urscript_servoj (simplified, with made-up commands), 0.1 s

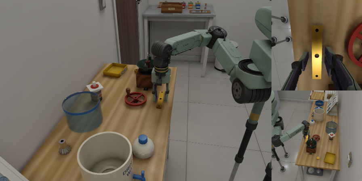R joints 80 105 -76 125 -70 93 -37, 588 -92 20, 0 0 -100, 100 -9 0, 40. Torso joints 537. Base. Camera 573 771 623, 13 -83 -55, -99 -13 -5
servoj([1.3899, 1.8267, -1.3218, 2.1775, -1.2163, 1.6222, -0.6492])
rq_move(170)
set_torso([0.537])
set_base([0.000, 0.000, 0.0000])

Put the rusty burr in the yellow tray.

servoj([1.3973, 1.8606, -1.2645, 2.1470, -1.1670, 1.6532, -0.6399])
